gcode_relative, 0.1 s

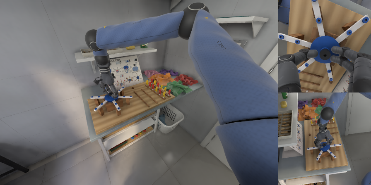R 704 91 115, 0 -2 -100, 80 61 -1, 36, tips 0 -30 159, 15 28 160, -15 28 161. Base. Head -10 35. Camera 142 -17 517, 81 -14 -58, -17 -99 0

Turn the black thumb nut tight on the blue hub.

G91 G1 X0.4 Y0.1 Z0.1 A0.1 B0.2 C10.3 S36.6
